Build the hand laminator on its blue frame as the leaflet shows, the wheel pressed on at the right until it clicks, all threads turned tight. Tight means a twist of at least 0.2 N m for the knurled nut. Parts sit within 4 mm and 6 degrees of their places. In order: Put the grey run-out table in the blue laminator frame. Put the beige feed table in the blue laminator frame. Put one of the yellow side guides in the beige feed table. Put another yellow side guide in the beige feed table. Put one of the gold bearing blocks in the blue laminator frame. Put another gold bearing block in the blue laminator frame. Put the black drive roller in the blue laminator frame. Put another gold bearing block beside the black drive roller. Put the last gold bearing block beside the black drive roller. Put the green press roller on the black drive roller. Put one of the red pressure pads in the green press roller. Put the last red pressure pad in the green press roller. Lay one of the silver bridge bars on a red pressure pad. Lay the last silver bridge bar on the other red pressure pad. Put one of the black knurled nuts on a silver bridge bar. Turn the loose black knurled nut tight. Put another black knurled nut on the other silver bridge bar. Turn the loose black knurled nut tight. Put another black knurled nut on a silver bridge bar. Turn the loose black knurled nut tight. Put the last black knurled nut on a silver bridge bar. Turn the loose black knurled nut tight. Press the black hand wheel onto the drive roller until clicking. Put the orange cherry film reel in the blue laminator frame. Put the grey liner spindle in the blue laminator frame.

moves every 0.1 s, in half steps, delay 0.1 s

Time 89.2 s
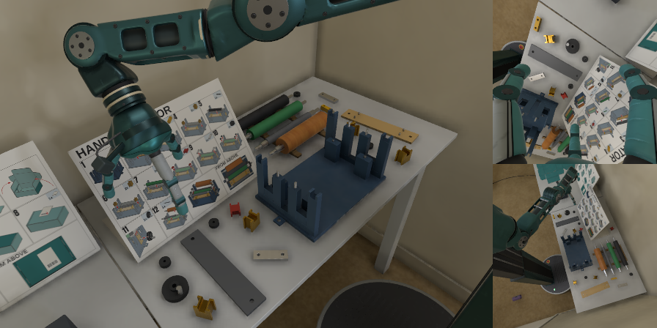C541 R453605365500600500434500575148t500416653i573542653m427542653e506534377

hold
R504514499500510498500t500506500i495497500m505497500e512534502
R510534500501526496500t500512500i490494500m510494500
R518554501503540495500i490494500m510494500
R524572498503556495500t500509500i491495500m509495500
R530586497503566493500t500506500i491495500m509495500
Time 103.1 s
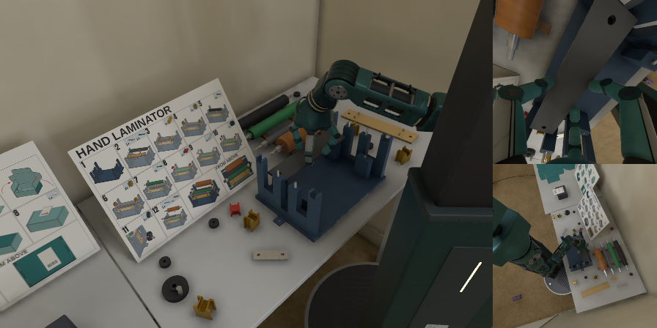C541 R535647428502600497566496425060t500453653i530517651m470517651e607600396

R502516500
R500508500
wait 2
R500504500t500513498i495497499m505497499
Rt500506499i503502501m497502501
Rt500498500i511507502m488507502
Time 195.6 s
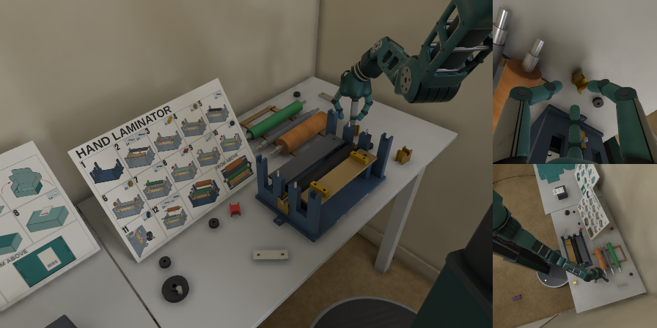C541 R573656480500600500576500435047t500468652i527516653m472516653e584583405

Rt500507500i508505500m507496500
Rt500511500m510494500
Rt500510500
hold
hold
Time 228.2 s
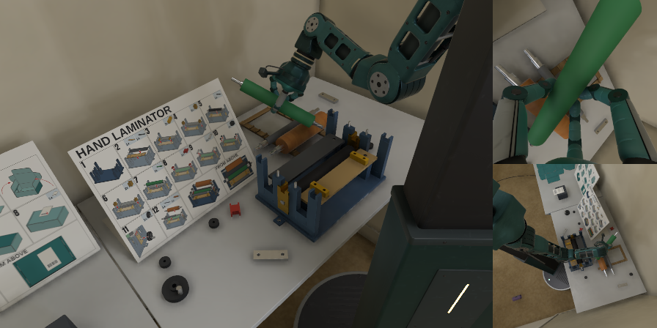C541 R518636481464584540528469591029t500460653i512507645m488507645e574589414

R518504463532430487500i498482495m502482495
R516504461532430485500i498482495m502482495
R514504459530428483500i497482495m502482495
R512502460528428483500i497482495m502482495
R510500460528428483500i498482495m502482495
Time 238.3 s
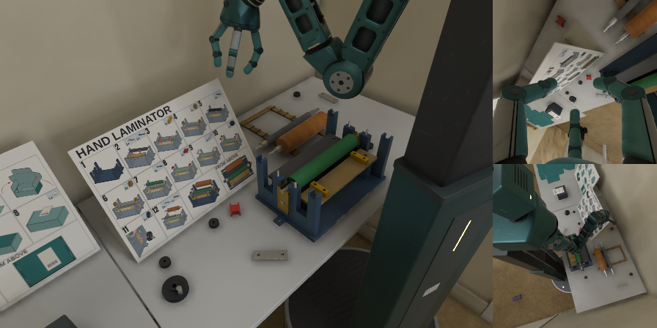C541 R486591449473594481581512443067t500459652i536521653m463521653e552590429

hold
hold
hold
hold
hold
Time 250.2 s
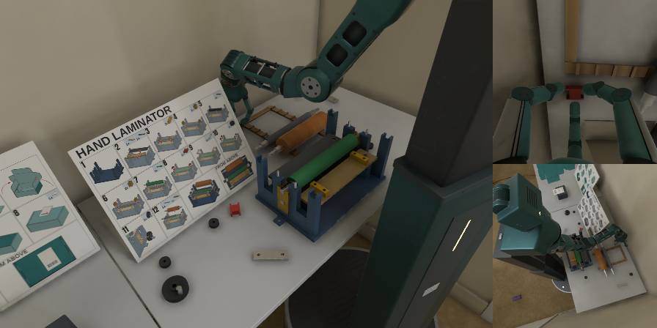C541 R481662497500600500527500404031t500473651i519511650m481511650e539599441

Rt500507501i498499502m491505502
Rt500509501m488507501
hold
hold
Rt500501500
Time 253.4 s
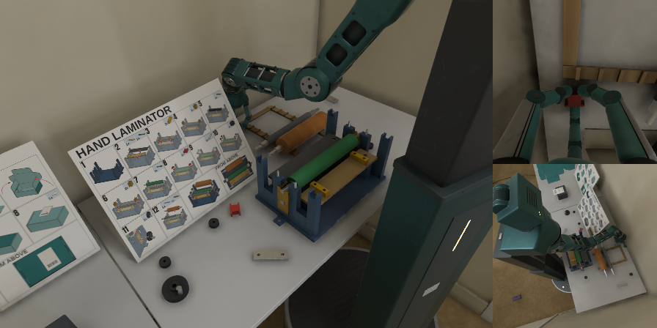C541 R481668497500600500528500404022t500486652i512507653m474515654e538599442

hold
hold
R510472488498504500500
R522444470496508501500
R532430444494512499500
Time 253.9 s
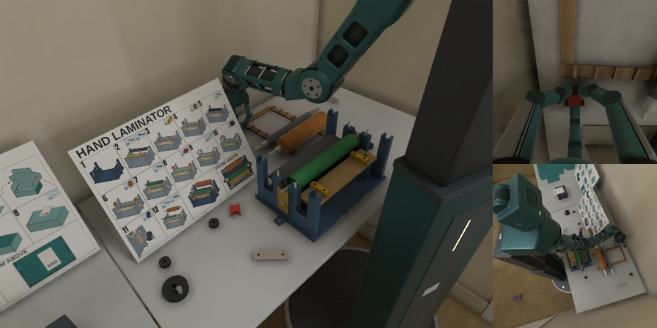C541 R483662494500600498525498403022t500486652i512507653m474515654e541601439

R541426425491516495500
R552426419480516501500
R559430426471512511500
R557444438477504518500
R547462450487500518500
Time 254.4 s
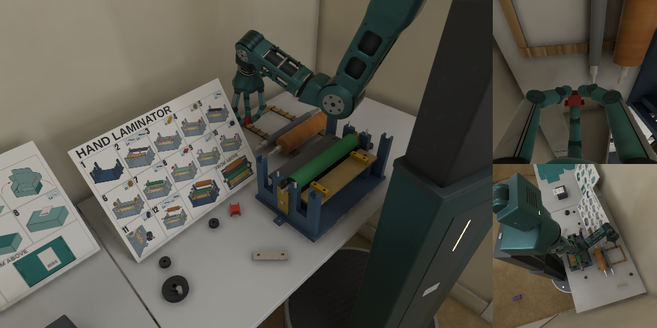C541 R496644475492598483515485402022t500486652i512507653m474515654e554607430

R528482469494500511500
R510494488
hold
R496500503498500498500
hold
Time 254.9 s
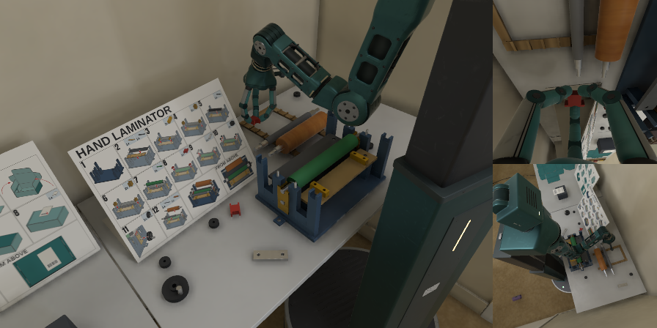C541 R499642471487597480516483403022t500486652i512507653m474515654e558608428

hold
hold
hold
R500496500
R500482500e502484500
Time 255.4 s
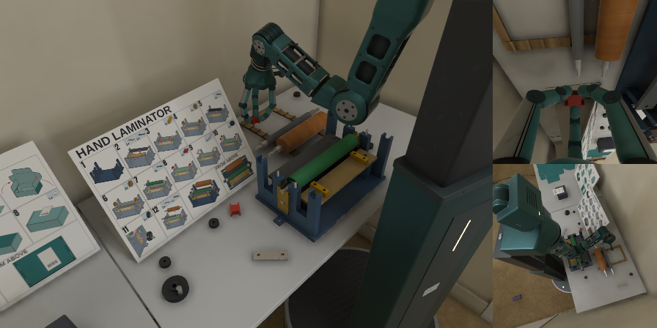C541 R499641471487597480516482403022t500486652i512507653m474515654e557608428

R500466500e502466500
R500456500e502456500
R502456500e502456500
R500466500e502462498
R500484500e502480498
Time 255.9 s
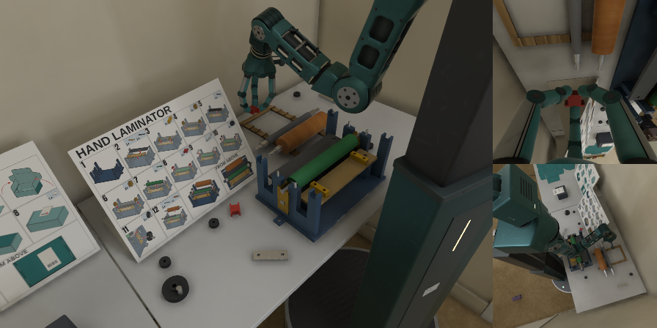C541 R499631471487597480516482403022t500486652i512507653m474515654e558598428

hold
hold
hold
hold
R500498500
B493500500
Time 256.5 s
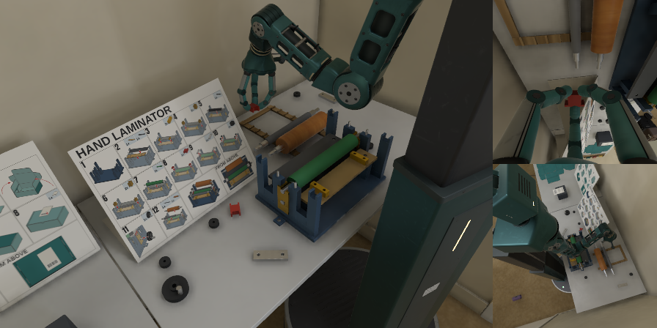C541 R499631471487597480516482403022t500486652i512507653m474515654e558597428

B480500500
B465500499
B453500499
B446500499
B445500498
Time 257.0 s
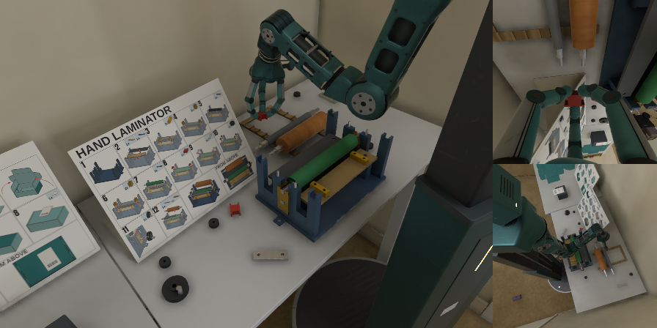C541 R508631453487597480516482403022t500486652i512507653m474515654e566597410

B451500498
B464500499
B479500500
hold
hold
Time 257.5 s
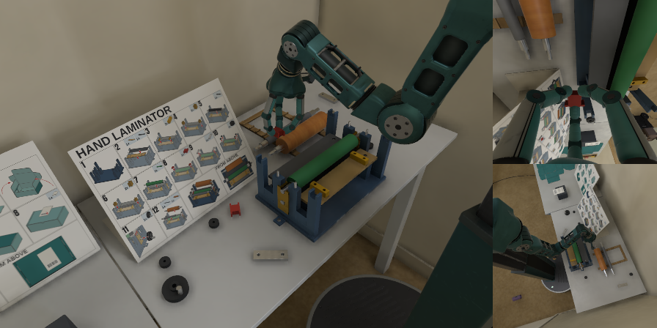C541 R515630438487597481516483403022t500486652i512507653m474515654e573597395

hold
hold
hold
hold
hold
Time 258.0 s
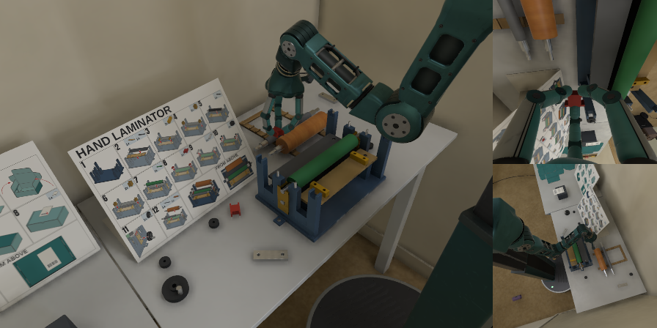C541 R515630439487597480516482403022t500486652i512507653m474515654e572597396

hold
R502500471504500501500
R506498432511498504500
R512496399517496507500
R515494380520496509500
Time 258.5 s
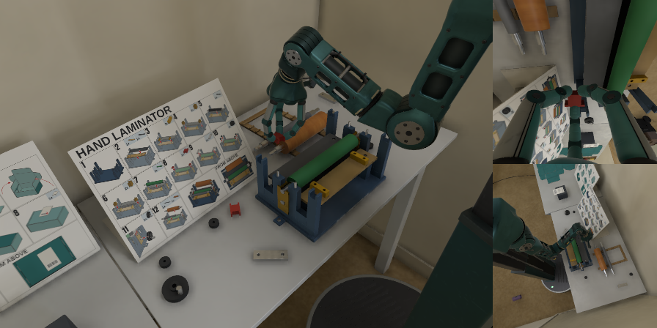C541 R515630427484598487517490402022t500486652i512507653m474515654e580599388

R515494376518496509500
R514500386516496510500
R512516419509498509500
R507528452505498507500
R503524479
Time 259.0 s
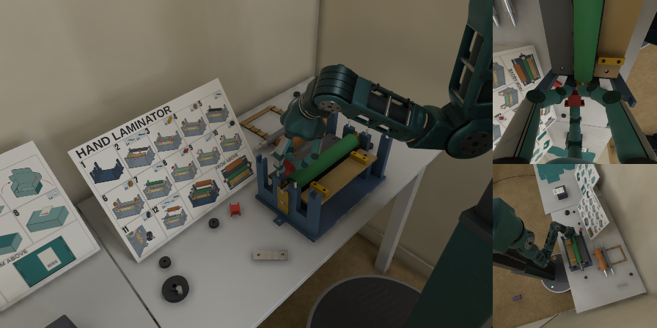C541 R518632402477597500520505402022t500486652i512507653m474515654e598599384

hold
hold
hold
R499502496496500499500
R499506494
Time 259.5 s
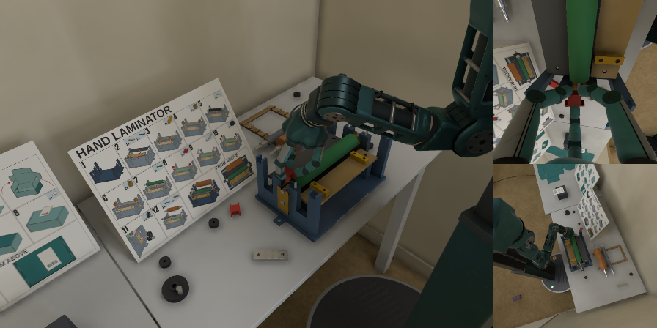C541 R518634401477597499520504402022t500486652i512507653m474515654e598599384

R499510496498500500500
R500510498
R500510500
R500508500
R500506498
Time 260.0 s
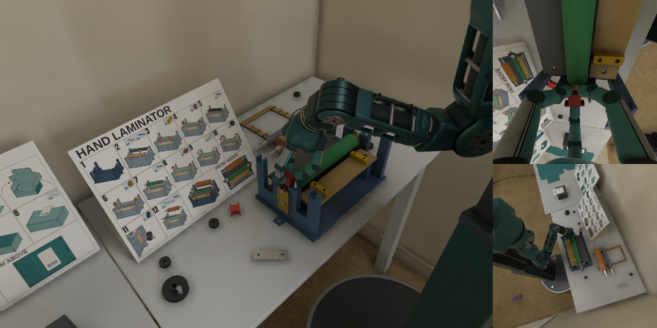C541 R518636400476597498520503402022t500486652i512507653m474515654e599599384

R497502496
R499502496
R499502496
R499504496501500496500t500500501i499500499m507496497
R498508498500500488500m510494495
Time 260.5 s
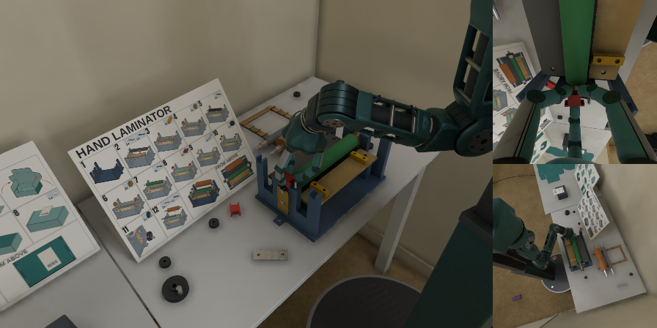C541 R518637400477597499520503402023t500486653i513507653m474515654e598599384

R492508499497502470500m514492494
R488506502495502458500t500503499i497499499m518490492
R490500502497502468500t500504498i496498499m519489492
R496498501t500505497i494497498
R500498500500500498500
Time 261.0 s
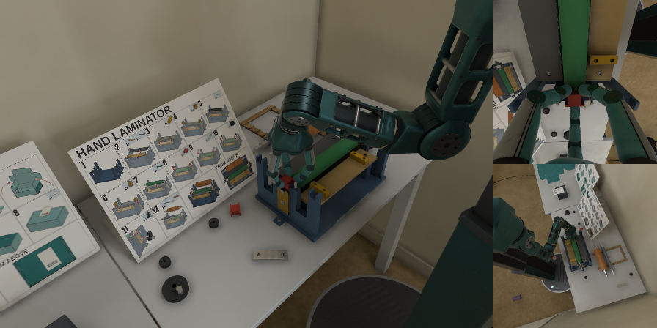C541 R517638400501600497518496402024t500485653i514508653m474515653e583599384

hold
hold
hold
Rt500489500i508505500m491505500
R500500500t500486498i509505499m486508500
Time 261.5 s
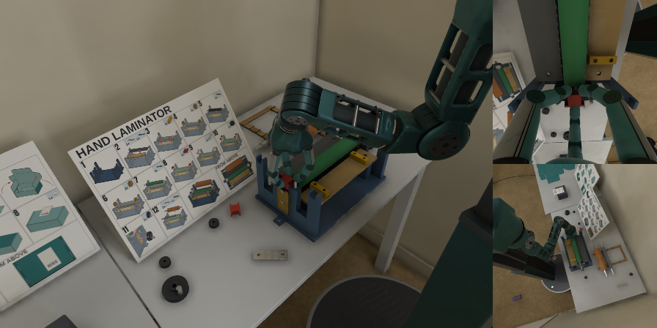C541 R517638400501600496519496402025t500484652i514508653m474515653e583599384

Rt500489496i509505498
Rt500492498i508504499m489506499
Rt500500501i502501500m499501499
Rt500503503i499499501m503498500
Rt500505502
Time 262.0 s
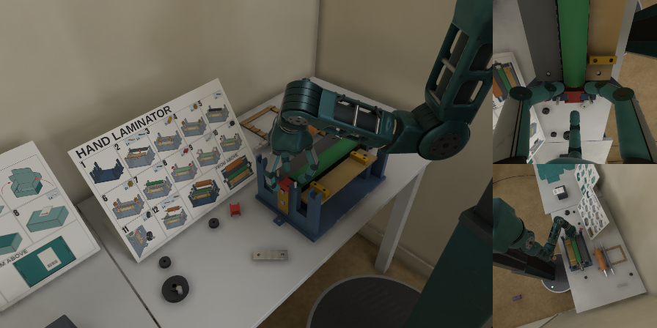C541 R517638400501600496519496402048t500473651i523513652m462522652e583599384

hold
hold
hold
hold
R500488500
R500478500
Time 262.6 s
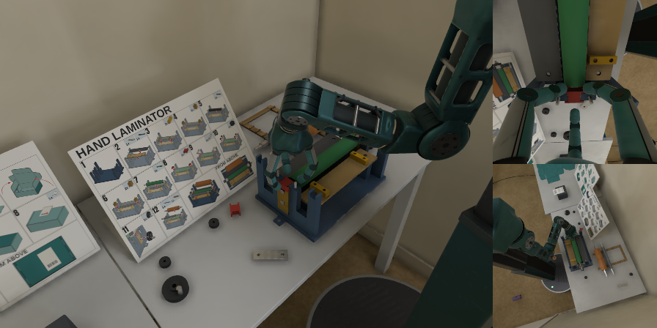C541 R517637400501600496519496402043t500476652i521512652m464521653e583599384

R500484500
hold
hold
R484478502502494498500t500494500i505503500m510494499
R464462504501488496500
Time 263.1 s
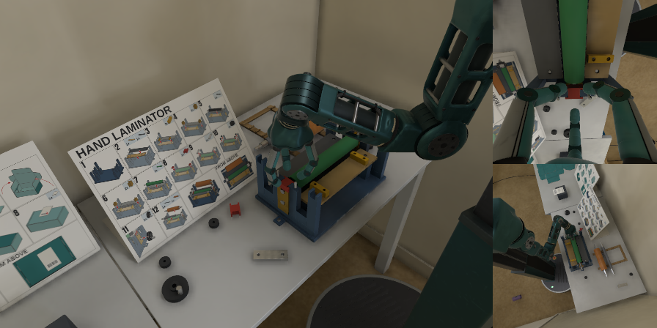C541 R516633400501600497520497402043t500475652i521512652m466520653e580599384

R435476496498482498500m508495500
R411506488494476499500
R405534489494474501500
R412556496498474502500
R424572508503474504500
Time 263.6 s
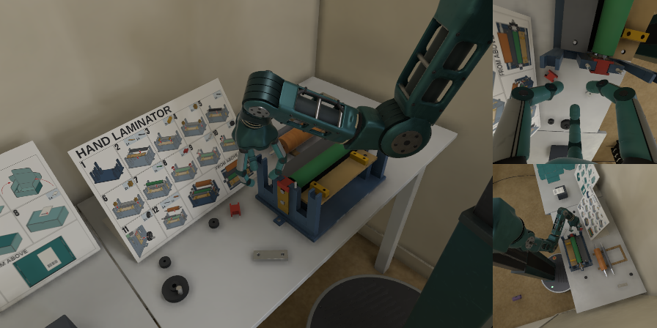C541 R495637399504600495540494409043t500470652i526515652m474515653e563596384

R434582517505472505500
R440586520505474505500
R446584519505476505500
R460574514503482506500
R477558508503490506500
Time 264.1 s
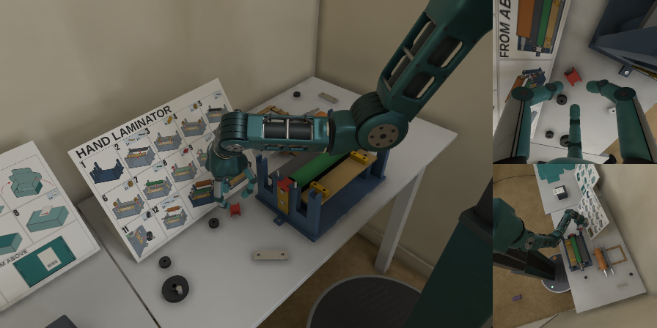C541 R479658403502600499560498420043t500470652i526515652m474515653e554593386

R492532503
hold
hold
hold
Rt500509500i509505500m509495500
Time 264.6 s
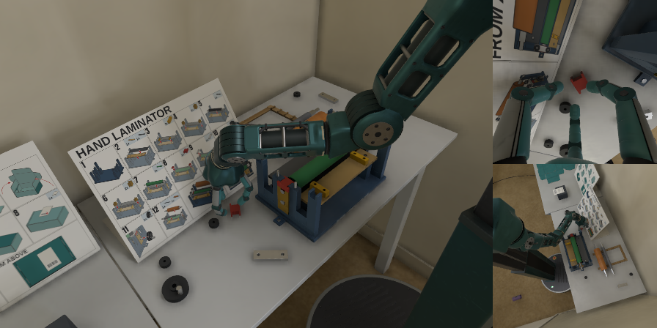C541 R478662404500600500561500421043t500470652i526515652m474515653e553592386

Rt500510500
hold
R500500500
hold
hold
hold
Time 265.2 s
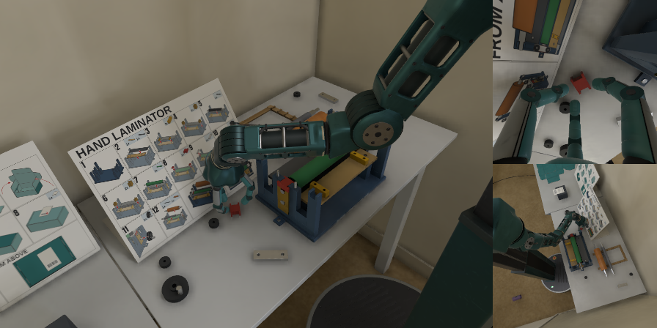C541 R478662404500600500561500420037t500480652i535520652m483510653e553592386

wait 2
R500512502
R501522504
R500526502
R500524500
R502516500
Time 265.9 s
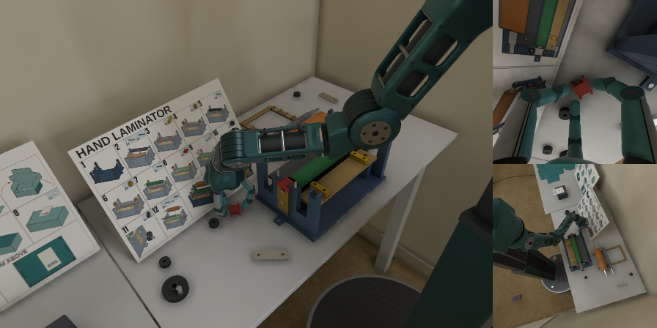C541 R478668404501600500561499420037t500480652i535520652m483510653e552592386

hold
hold
hold
Rt500506500i491495500m505497500
Ri487493500
hold
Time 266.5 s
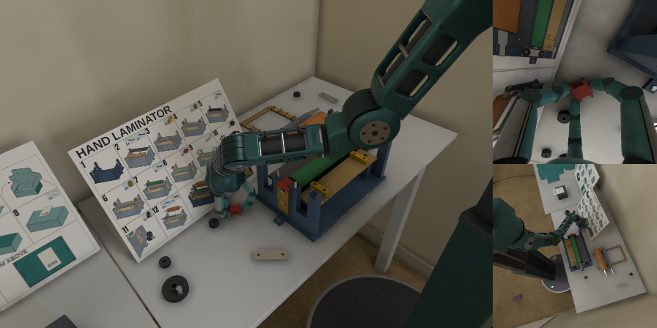C541 R478668404500600500561500420027t500484652i529517653m485508653e552592386

hold
Rt500503500i489494498m504498499
Rt500504500i484491497m505497498
Rt500505499i483490495m507496497
Rt500506498i481489493m508495496
Rt500506497i480488492m509495495
Rt500506495m510494493
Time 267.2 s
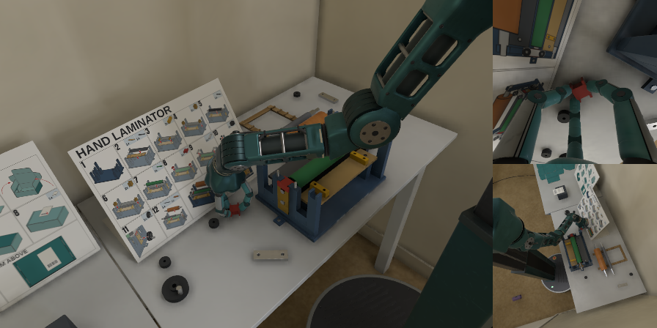C541 R478668404501600500561500420023t500485654i526515655m487508653e552592386

hold
hold
R499478506494516501500
R502454514488532504500
R505446519483550507500
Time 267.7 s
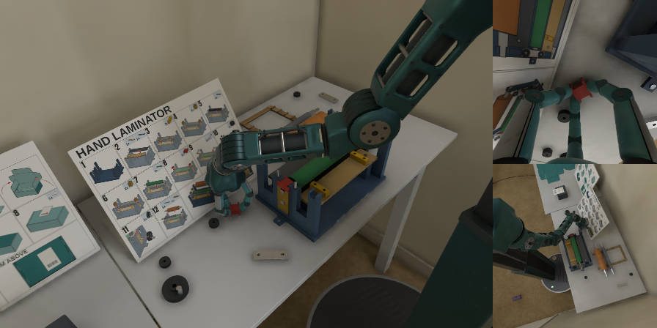C541 R478665405500600497554498416022t500486651i526515655m488507652e553592387

R510452523477564508500
R510454527473570508500
R510460527473570508500
R510464525475570508500
R512466524475572508500
